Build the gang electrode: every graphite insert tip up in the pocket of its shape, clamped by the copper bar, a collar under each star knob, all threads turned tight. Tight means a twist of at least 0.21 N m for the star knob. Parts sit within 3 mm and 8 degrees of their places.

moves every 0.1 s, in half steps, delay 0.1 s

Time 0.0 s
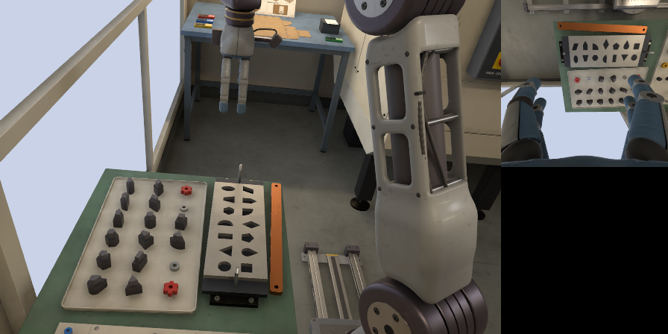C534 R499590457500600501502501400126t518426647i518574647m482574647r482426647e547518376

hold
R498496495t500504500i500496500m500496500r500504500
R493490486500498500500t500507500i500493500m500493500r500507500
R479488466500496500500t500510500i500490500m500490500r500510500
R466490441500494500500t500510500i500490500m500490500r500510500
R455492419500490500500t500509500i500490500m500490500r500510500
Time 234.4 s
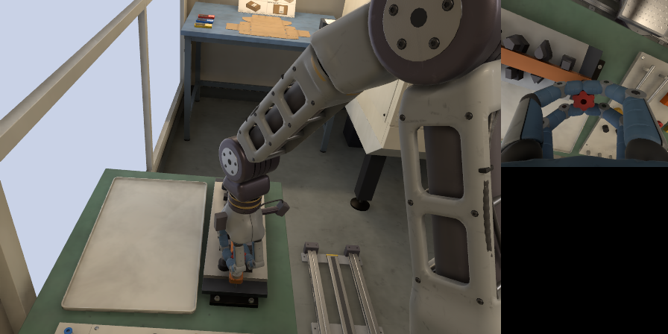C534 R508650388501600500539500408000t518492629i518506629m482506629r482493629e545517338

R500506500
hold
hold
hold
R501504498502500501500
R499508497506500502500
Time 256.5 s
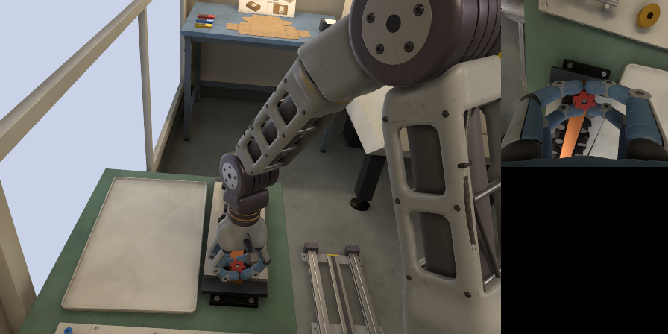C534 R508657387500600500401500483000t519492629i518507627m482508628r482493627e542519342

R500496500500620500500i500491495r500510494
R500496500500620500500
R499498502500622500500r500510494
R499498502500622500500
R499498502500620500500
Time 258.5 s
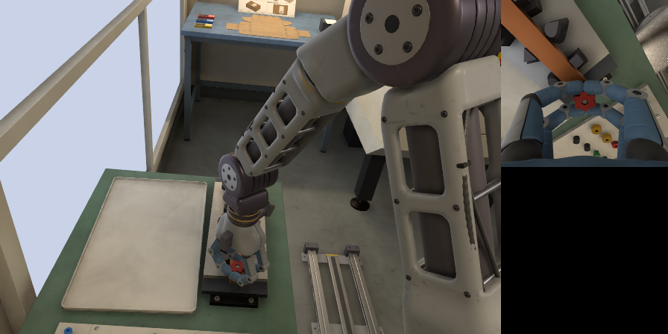C534 R508658387500600501578500438000t518493629i518506627m482508629r482494627e542519342

hold
R499496502500498500500t500505497i500495498m500492495r500506497
Rt500501500i500499500m500499500r500501500
R499496502500496500500t500499500i500500499m500499500r500499500
R499498502500494500500i500500499m500500499
R499498502500492500500t500499499i500500499m500500499
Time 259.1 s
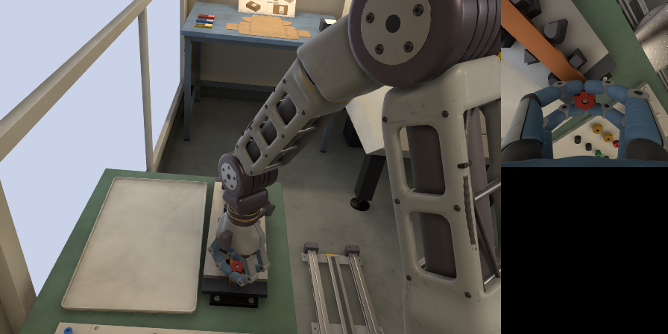C534 R508657387500600501577500436000t518492630i518508629m482510630r482493628e542519342

R499498502500488500500t500499499i500500499m500501499r500499499
R501498503500476500500t500495499i500504499m500504499r500495499
R501498503500458500500t500489502i500509501m500509500r500489501
R500500500500428500500t500490501i500512501m500512500r500486501
R500500500500402500500i500509502m500513501r500487502
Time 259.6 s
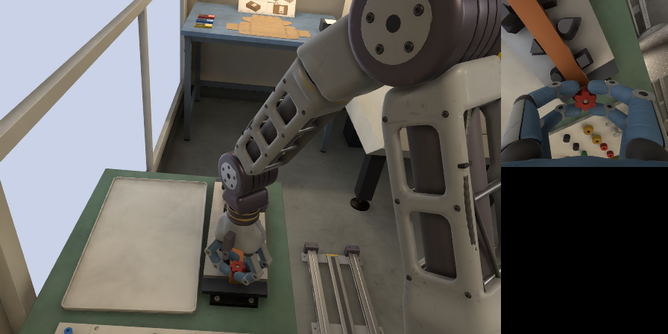C534 R508657388500600501590500456014t518484630i518514629m482515629r482486628e542519342

R500500500500390500500t500498500i500504501m500509501r500495501
R500500500500388500500i500501501m500501501r500500501
R501500498500386500500m500497501
R501500498500386500500m500496501r500502501
R500500500500386500500
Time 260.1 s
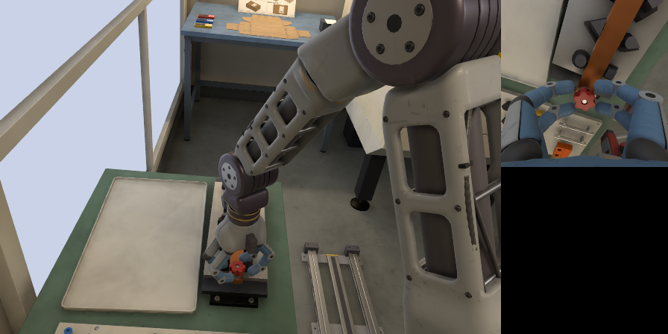C534 R508657388500600501585500552025t518480630i518521630m482523630r482479630e542519342

R500500500500386500500
R500500500500386500500m500499500
R500500500500386500500
R500500500500386500500
R501500498500386500500
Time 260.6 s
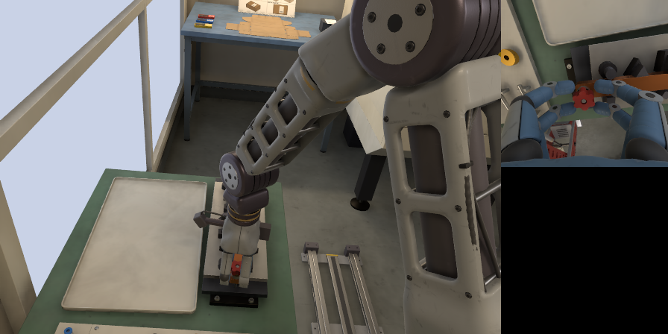C534 R508657388499600501499499600025t518480630i518521630m482521631r482479631e542519342

R501500498500386500500
R500500500500386500500
R500500500500388500500
R500500500500388500500
R500500500500386500500
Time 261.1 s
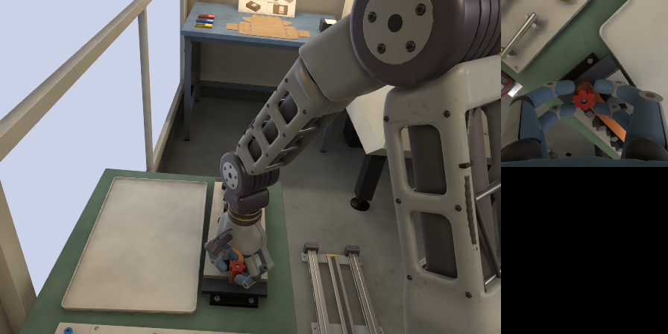C534 R508657387499600500414499552025t518480630i518521630m482521631r482479631e542519342

R502500501500386500500
R502500501500386500500
R500500500500386500500
R499500502500386500500
R499500502500386500500
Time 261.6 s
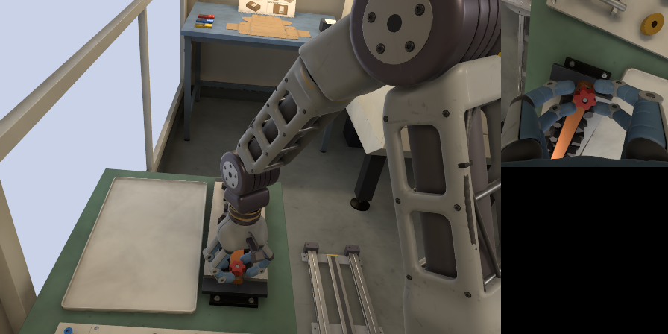C534 R508657387500600499412499453025t518480630i518521630m482521631r482479631e542519342

R500500500500386500500
R500500500502390501500
R500500500502414501500
R500500500500440500500t500501501i500499501m500498500r500502500
R500500500500468500500t500504501i500495501m500495500r500505500
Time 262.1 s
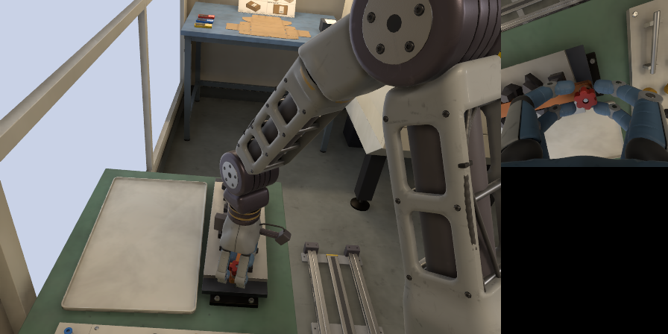C534 R508657388500600500477500403025t518480630i518521630m482521631r482479631e542519342

Rt500504500i500495500m500495500r500505500
Rt500504500i500494500m500495500r500505500
Rt500503500i500494500m500495500r500505500
Rt500503500i500495500m500495500r500505500
Rt500503500i500494500m500495500r500505500
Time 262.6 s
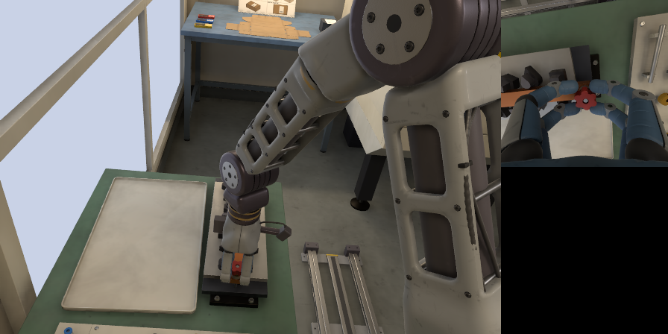C534 R508657388500600500491500400012t518485631i518514631m482514631r482486631e542519342

Rt500504500i500494500m500495500r500505500
Rt500504500i500494500m500500499r500505500
Rt500504499i500494499r500506499
Rt500504500i500500499m500501499r500506499
Rt500504500
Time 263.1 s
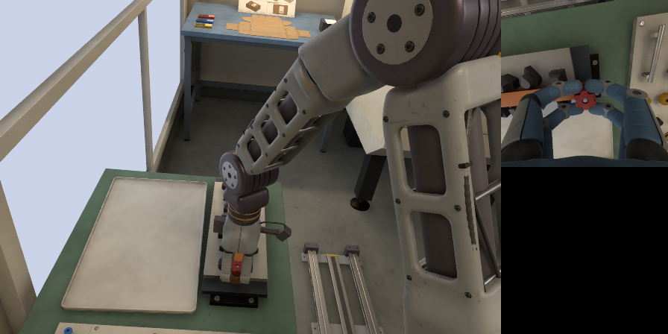C534 R508657388500600500491500400002t518490631i518508632m482512631r482492631e542519342

Rt500503497i500491494m500492496r500507495
Rt500507494i500482489m500484491r500513490
R500500500500504500500t500510491i500477484m500479486r500518486
R500500500500522500500t500509493i500481487m500483489r500516489
R500498500500548500500t500510493i500482487m500483489r500517488
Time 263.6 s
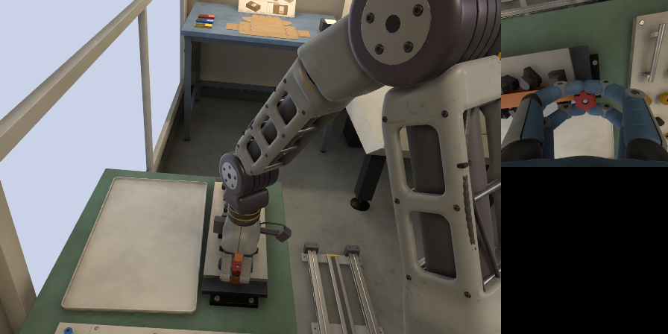C534 R508657388500600500490500401000t518493629i518506630m482509629r482495629e542519342

R500498500500580500500i500483488
R499498502500604500500t500509494i500485490m500485491r500513491
R499498502500616500500t500507495i500488493m500487493r500511493
R499500502500618500500t500509494i500486491m500485491r500513492
R499500502500618500500t500510493i500484489m500483490r500514490
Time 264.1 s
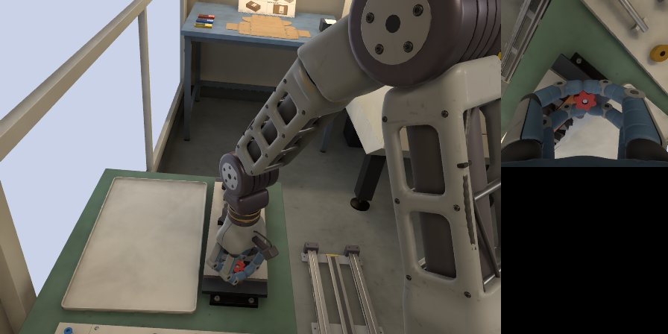C534 R508657387500600500426500433000t519492629i518505630m482510629r482496629e542519342

R499500502500618500500t500511493i500483488m500483489r500515489
R499500502500618500500
R499500502500618500500
R499500502500618500500
R499498502499618502500
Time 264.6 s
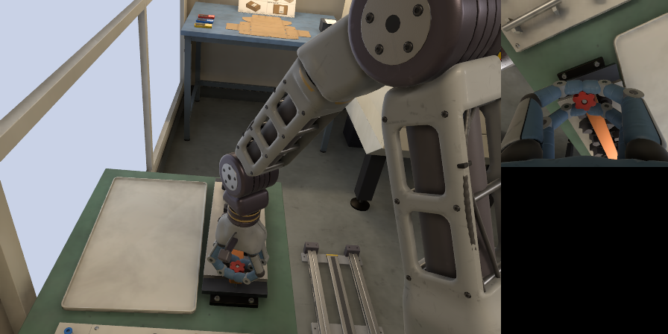C534 R508657387500600500405500532000t519492629i518504629m482509629r482496629e542519342

R499498502499618502500i500484488m500483489r500516488
R499500502500618500500
R499500502500618500500
R499498502500616500500
R499498502500598500500
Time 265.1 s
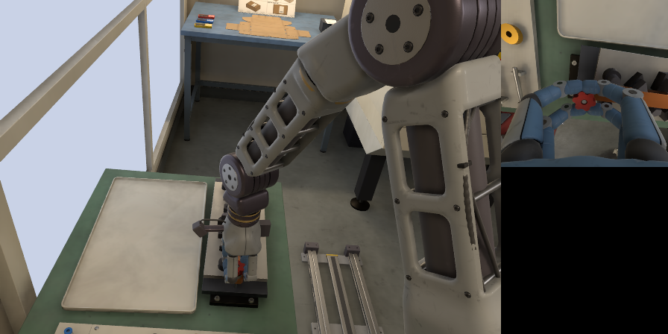C534 R508658387499600501482499598000t519492629i518503629m482509629r482496629e542519342

R499498502500574500500
R499498502500542500500
R499498502500516500500
hold
hold
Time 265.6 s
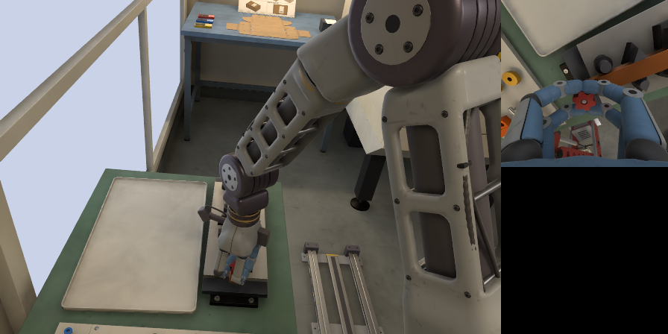C534 R508658387500600501538499593000t519492629i518503629m482509629r482496629e542519342

R499498502500520500500
R499498502500542500500
R499498502500574500500
R499498502500600500500
R499500502500614500500
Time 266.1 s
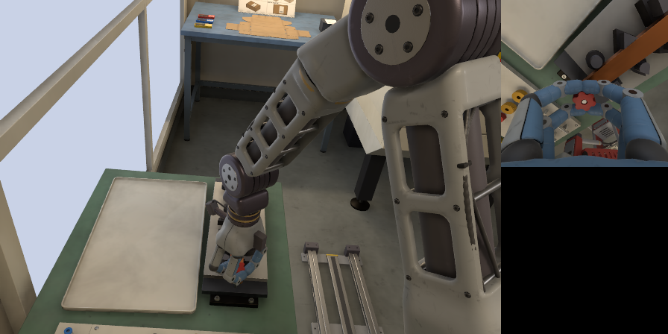C534 R508658387500600501570500571000t519492629i518503629m482509629r482496629e542519342

R499500502500612500500
R499498502500592500500
R499498502500568500500
R499498502500538500500
hold
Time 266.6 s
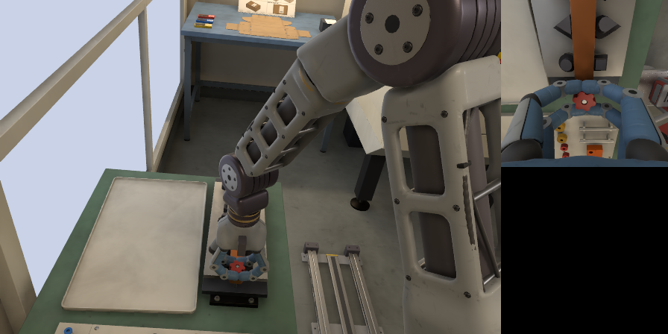C534 R508658387500600501600500503000t519492629i518503629m482509629r482496629e542519342

hold
hold
R499498502500520500500
R499498502500540500500
R499498502500558500500
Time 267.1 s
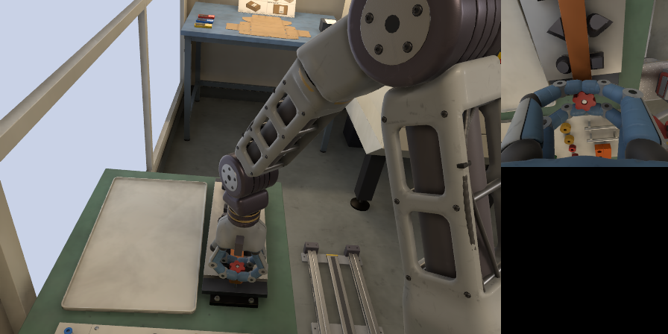C534 R508658387500600501600500491000t519492629i518503629m482509629r482496629e542519342

R499498502500568500500
R499498502500568500500
R499498502500560500500
R499498502500536500500
R499498502500514500500
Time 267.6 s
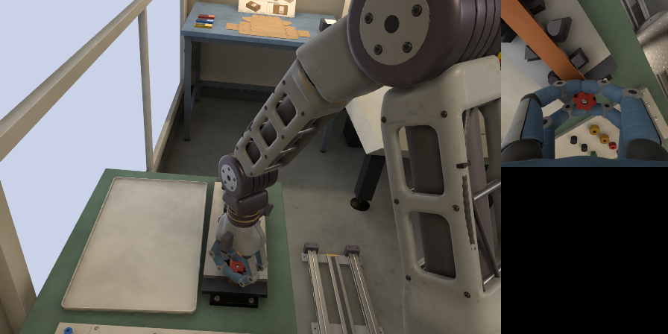C534 R508658387500600501578500438000t519492629i518503629m482510629r482498628e542519342

Ri500485488r500513490
hold
hold
R501498503500490500500
R499496502500480500500t499508494i500488491m500486492r500510493
R499496502500482500500t500503499i500495498m500495498r500504498
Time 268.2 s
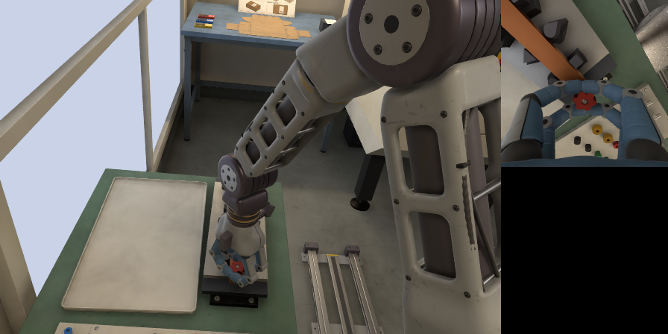C534 R508658387500600501578500438000t519492629i518503629m482510629r482498628e542519342

R499498502500490500500t500499500i500499500m500499500r500501500
R499498502500494500500i500500499m500500499r500501499
R499498502500494500500t500499500i500500499m500500499r500500499
R501500503500492500500t500499499m500500499
R501500503500488500500t500497500i500501499m500502500r500498499
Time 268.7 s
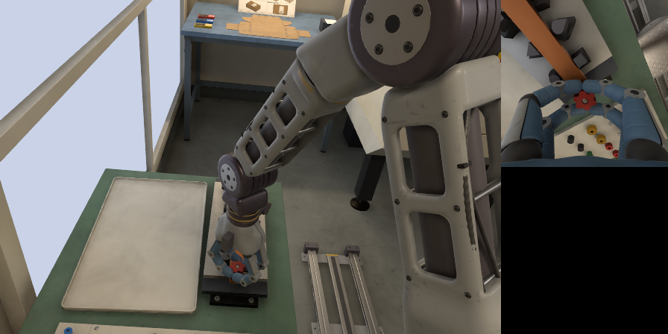C534 R508657387500600501584500445000t519490630i518505631m482512630r482496630e542519342

R501498503498476499500t500492500i500508499m500507500r500491499
R499498502498458499500t500487501i500516499m500512500r500483499
R499500502500426500500t500491501i500518499m500511501r500481500
R500500500499394502500t499497501i500511501m500505501r500482501
R501500498500378500500t499501500i500503501m500500501r500494502
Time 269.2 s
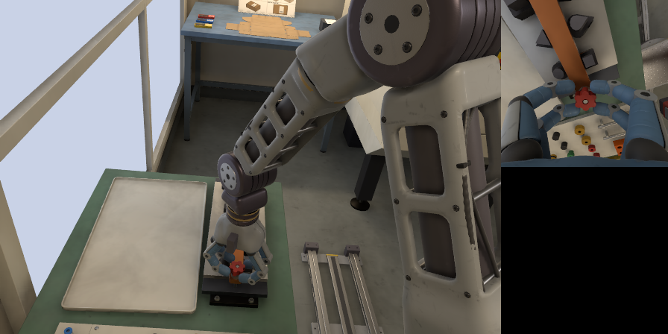C534 R508657388501600501597500475024t519479631i518518629m482521630r482482629e542519342

R500500500500376500500i500498501m500497500r500502501
R500500500500378500500r500505501
R500500500500378500500
R501500498500378500500
R500500500500376500500
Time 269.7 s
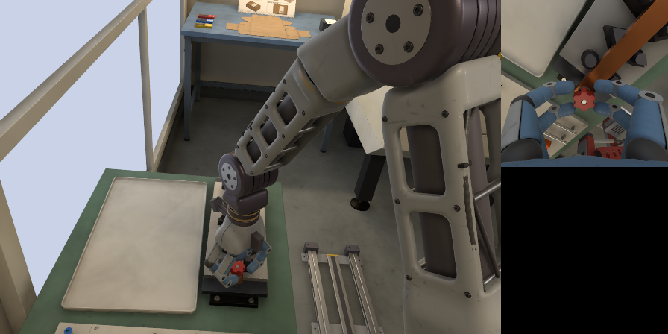C534 R508657388500600501574499567025t518479631i518521630m482521630r482478630e542519342

R500500500500376500500
R500500500500378500500
R501500498500378500500
R500500500500378500500
R500500500500376500500
